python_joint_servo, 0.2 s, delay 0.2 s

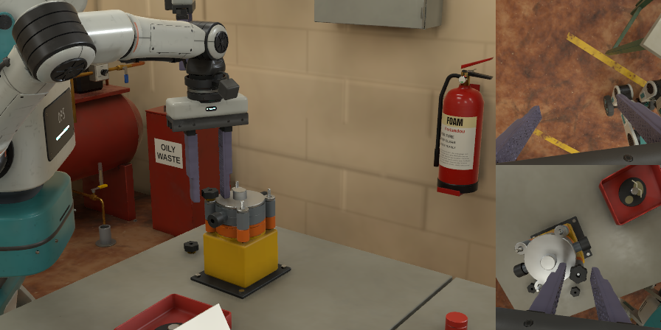R joints 138 29 -121 100 -50 81 127, 426 -136 161, 0 0 -100, -95 -32 0, 42. L joints 3 136 10 86 136 -102 5, 351 445 296, 0 0 -100, 0 -100 0, 128. Torso joints 228. Camera 484 -1299 572, 1 95 -30, 100 -1 -2
right.servo_j([2.402, 0.503, -2.114, 1.741, -0.880, 1.416, 2.223])
right.gripper.move(0.042)
left.servo_j([0.044, 2.371, 0.172, 1.508, 2.377, -1.778, 0.081])
left.gripper.move(0.128)
torso.move(0.228)

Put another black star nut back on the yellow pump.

right.servo_j([2.417, 0.499, -2.102, 1.712, -0.861, 1.450, 2.217])
